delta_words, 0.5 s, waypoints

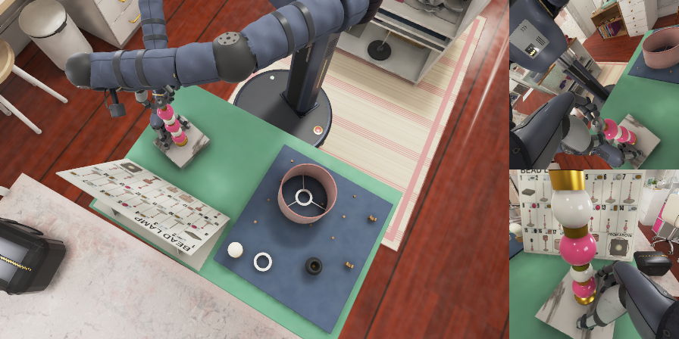R -263 1038 445, 45 81 -37, -64 0 -77, 58, tips 16 -3 125, 15 97 126, 6 43 75, -10 41 66, -22 39 59. L -250 780 435, 0 100 0, -86 0 -51, 30, tips 16 -23 124, 24 -68 125, 5 -68 125, -10 -43 56, -22 -42 50. Base. Camera 1081, 0 95 30, 100 0 0

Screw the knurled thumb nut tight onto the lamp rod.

R left 1 down 13 cw 1 tipleft 1 close 14t493510500i498501499m500500500r500500500l500500500 L left 1 down 2 near 3 ccw 64 open 2t499500500i500500500m501498500r500503507l501503507 B500500500
